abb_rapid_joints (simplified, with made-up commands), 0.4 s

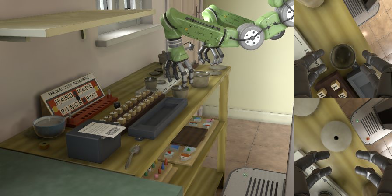R joints -17 -51 80 82 123 144 -6, 351 -116 61, 0 0 -100, -82 57 0, 48, tips 19 -32 131, 18 32 131, -18 32 131, -18 -32 131. L joints 21 -39 87 62 115 160 56, 378 285 79, -9 -13 -99, -82 57 0, 80, tips 19 48 147, 18 -48 147, -18 -48 147, -18 49 147. Torso joints 688. Base. Camera -65 1593 453, 40 -86 -31, -91 -41 -3
T_ROB_R: MoveAbsJ [-16.8,-50.5,79.6,81.8,123.1,143.8,-5.5], v10, fine, tool0;
T_ROB_R: g_MoveTo 48.4;
T_ROB_R: Set_thumb [18.8,-32.3,130.9];
T_ROB_R: Set_index [18.4,32.1,130.6];
T_ROB_R: Set_middle [-18.4,31.9,130.7];
T_ROB_R: Set_ring [-18.4,-32.0,130.7];
T_ROB_L: MoveAbsJ [20.6,-39.4,87.1,62.1,115.0,160.3,56.0], v10, fine, tool0;
T_ROB_L: g_MoveTo 80.4;
T_ROB_L: Set_thumb [18.6,48.1,146.6];
T_ROB_L: Set_index [18.4,-48.3,146.8];
T_ROB_L: Set_middle [-18.4,-48.4,146.5];
T_ROB_L: Set_ring [-18.4,48.6,146.8];
Set_torso [688.0];
Set_base [0.0,0.0,0.0];

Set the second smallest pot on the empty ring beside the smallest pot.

T_ROB_R: MoveAbsJ [-16.8,-50.4,79.5,82.1,122.5,144.6,-6.1], v10, fine, tool0;
T_ROB_R: g_MoveTo 48.5;
T_ROB_R: Set_thumb [18.8,-32.2,131.0];
T_ROB_R: Set_index [18.4,32.8,130.5];
T_ROB_R: Set_middle [-18.4,32.5,130.6];
T_ROB_R: Set_ring [-18.4,-32.4,129.9];
T_ROB_L: MoveAbsJ [20.7,-37.1,79.9,63.3,123.8,150.1,64.5], v100, fine, tool0;
T_ROB_L: g_MoveTo 64.1;
T_ROB_L: Set_thumb [18.6,39.4,146.6];
T_ROB_L: Set_index [18.4,-39.7,146.8];
T_ROB_L: Set_middle [-18.4,-39.8,146.5];
T_ROB_L: Set_ring [-18.4,40.0,146.8];
Set_torso [686.5];
Set_base [-0.1,0.1,0.0];
